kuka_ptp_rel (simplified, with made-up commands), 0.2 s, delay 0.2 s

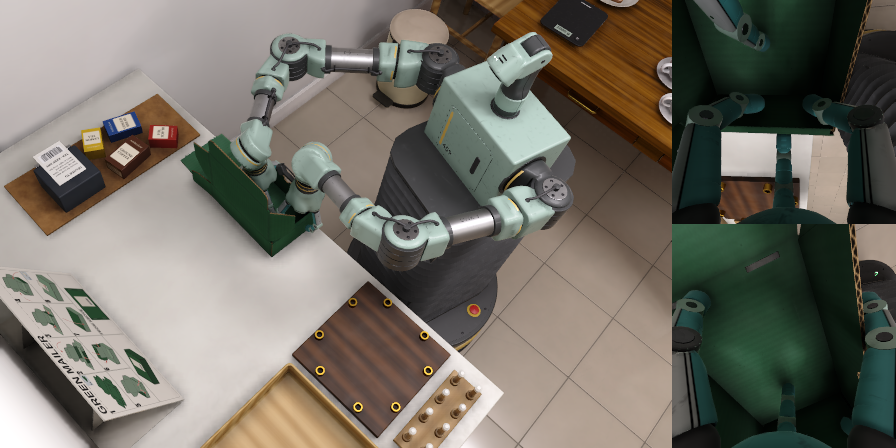R joints 87 38 -93 87 131 -116 -53, 509 -245 22, -18 -8 -98, -77 63 9, 142, tips 0 -84 146, 71 41 147, -69 47 146. L joints 95 -3 -97 82 -119 101 -83, 473 -104 64, 6 2 -100, -73 -68 -5, 45, tips 0 30 146, 27 -16 146, -26 -15 146. Torso joints 258. Base. Camera 953 569 1489, -33 -38 -86, -86 50 11

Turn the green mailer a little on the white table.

R: GRIP(136.2)
R: SET_thumb({thumb_x 0.0, thumb_y 1.2, thumb_z 0.7})
R: SET_index({index_x 1.4, index_y 0.1, index_z -0.2})
R: SET_middle({middle_x -0.7, middle_y -1.2, middle_z 0.1})
L: PTP_REL {A1 -0.10, A2 0.01, A3 -0.08, A4 0.02, A5 -0.03, A6 -0.11, A7 0.07}
L: GRIP(41.0)
L: SET_thumb({thumb_x 0.0, thumb_y -4.5, thumb_z -0.1})
L: SET_index({index_x -3.2, index_y 1.3, index_z -0.3})
L: SET_middle({middle_x 3.1, middle_y 2.2, middle_z -0.5})
